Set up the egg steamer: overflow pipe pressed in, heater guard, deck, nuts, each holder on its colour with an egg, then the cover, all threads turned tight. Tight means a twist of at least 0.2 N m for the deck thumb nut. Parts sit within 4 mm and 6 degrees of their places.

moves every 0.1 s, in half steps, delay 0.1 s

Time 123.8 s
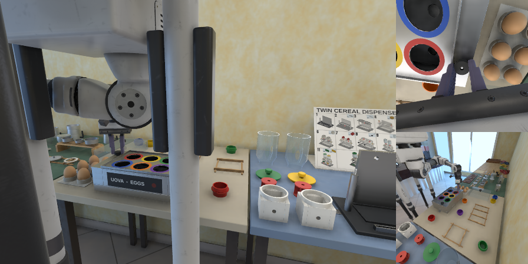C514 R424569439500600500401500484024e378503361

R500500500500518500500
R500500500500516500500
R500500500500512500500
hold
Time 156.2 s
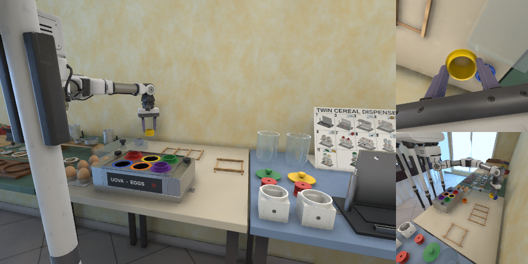C514 R433565529500600501410501456050e375501457

R525462398497496499500
R528472395497496499500
R528478392
R528482392499498498500
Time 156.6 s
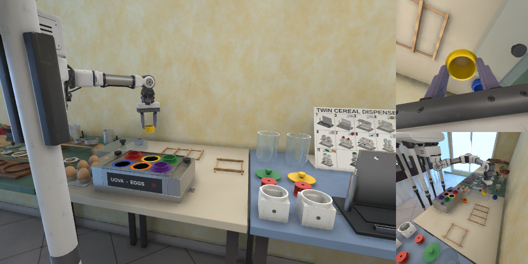C514 R439557506500600501411500453050e365495452

R528486392499496498500
R528490392e482490487
R528494392498498501500
R528496392498496501500
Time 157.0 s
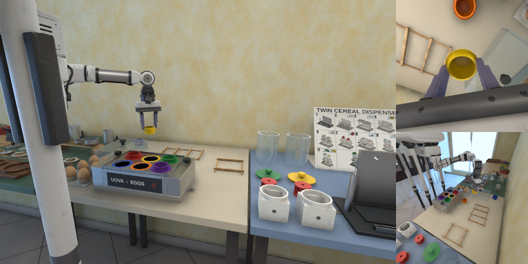C514 R445554483500600501412501452050e361491449

R528498392497496499500
R528502392497496499500
R528506392
R528510392499498498500
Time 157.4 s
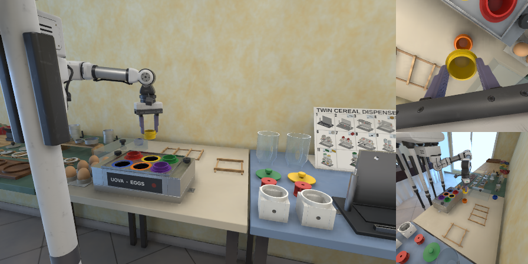C514 R451554459500600501414501449050e362488449

R528514395499496498500
R528520399
R522526418498496501500
R516528446
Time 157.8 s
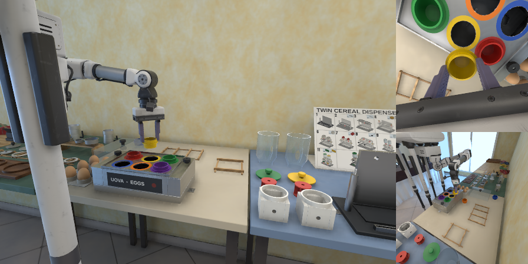C514 R457558437501600501415501447050e370487452

R509522470
R502512487
hold
hold
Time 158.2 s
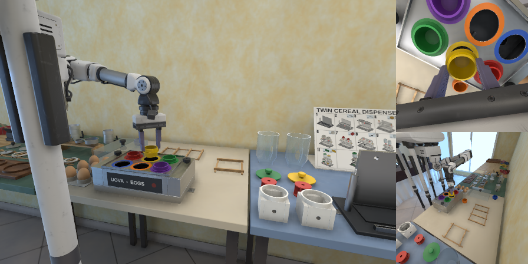C514 R459562431500600500416500446050e373488454

R501498502
R501508502
R501526502
R500536500
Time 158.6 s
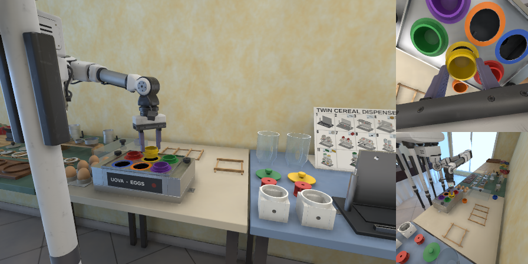C514 R459564431500600500416500446050e373489454

R500534500
R500524500
R500512500
hold
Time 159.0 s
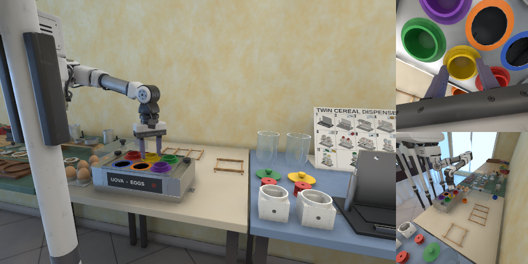C514 R459569431500600500416500447050e374491455

hold
R500500500
hold
hold
hold
R500500500500500500518
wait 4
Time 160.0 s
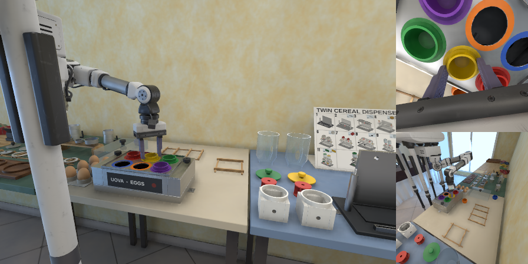C514 R459569431500600500416500447067e374491455

hold
R500492500
R500472500
R496456509
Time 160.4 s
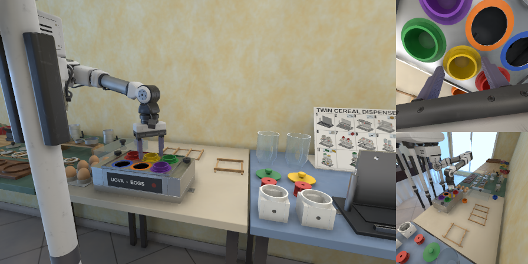C514 R459568431500600500416500447068e373490455

R489452526
R479458550
R468472576
R461484593
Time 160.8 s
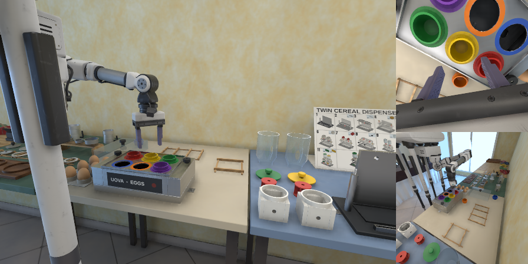C514 R455558439500600500416501447068e365487450

R459492601
R459498601
R459504601
R459506601
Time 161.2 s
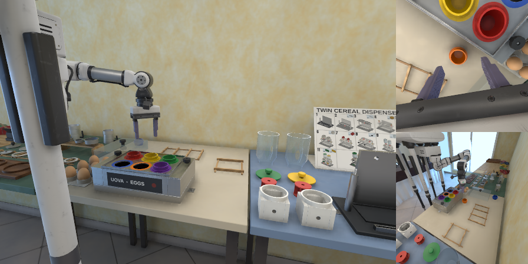C514 R446557461500600500416500447068e357490446

R459508601
R459512601
R459514601
R459514601
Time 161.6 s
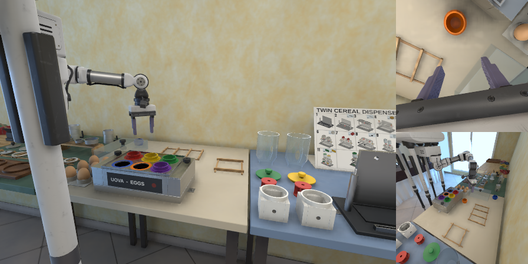C514 R437559484500600500416500446068e355494446

R461514600
R462518599
R461520600
R461522600
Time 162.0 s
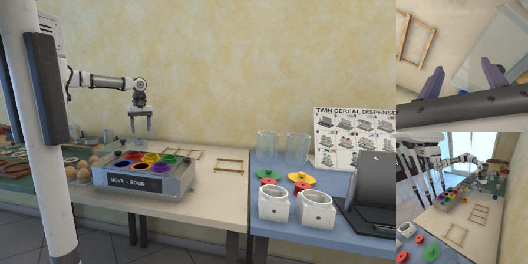C514 R428563505500600499416500446068e359499449

R460524599
R462528599
R464532598
R465536596
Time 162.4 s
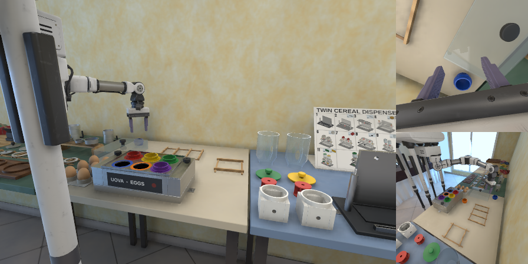C514 R418568527500600499416500446068e368505455

R467540590
R473544576
R483544550
R494534526
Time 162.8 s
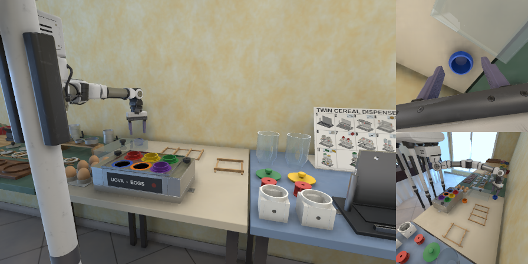C514 R411578545500600499416500446068e382512460

R498516510
hold
hold
R503500501
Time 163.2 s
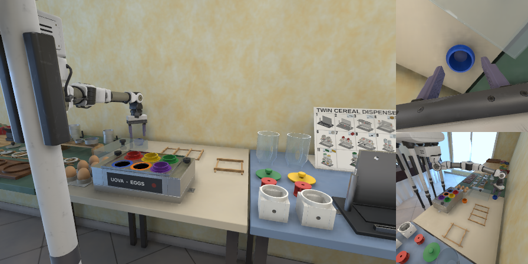C514 R410581546500600500416500447068e384513461

R503506501
R504518503
R505528502
R503530501
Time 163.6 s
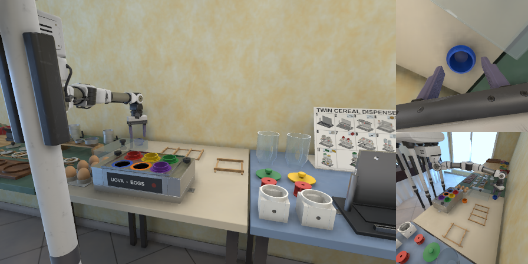C514 R411583547500600500416500446068e385515461

R500524500
R500512500
hold
hold
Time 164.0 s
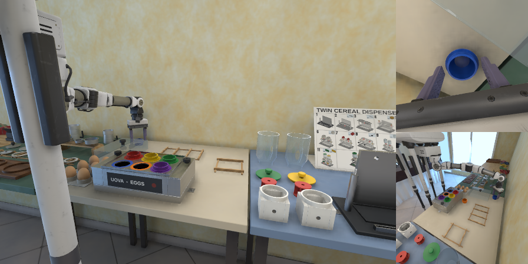C514 R411588547500600500416500446068e386517461

R500500500502500499479
hold
hold
hold
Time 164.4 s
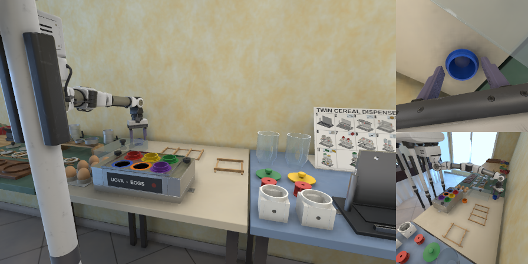C514 R411588547500600501416501447068e385517461

hold
hold
R500498500
R500482500
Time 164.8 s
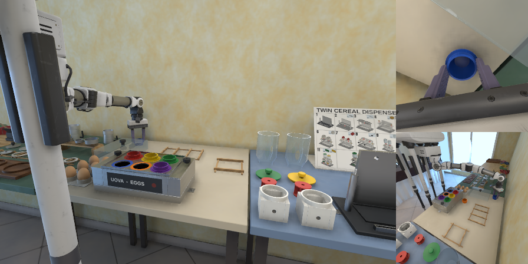C514 R411588547500600501416501446050e385517461

R501460497500500500496
R504436482
R507420462
R511420440
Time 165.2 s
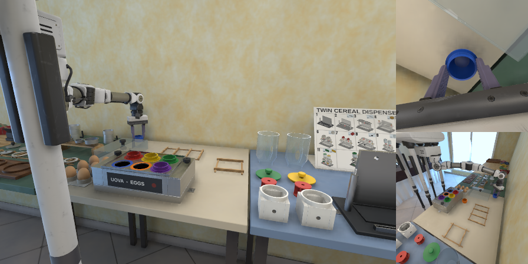C514 R412577544500600501416501446050e378509459

R516432419
R519446408
R519454404
R519460399
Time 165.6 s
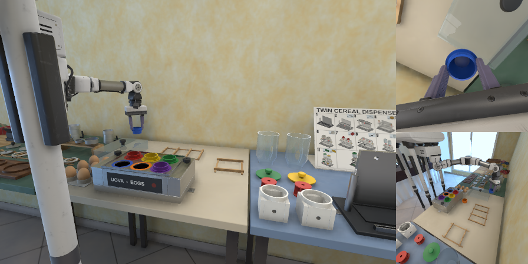C514 R415563527500600502416501446050e362500451

R521466396
R521472396
R521474396
R523480395
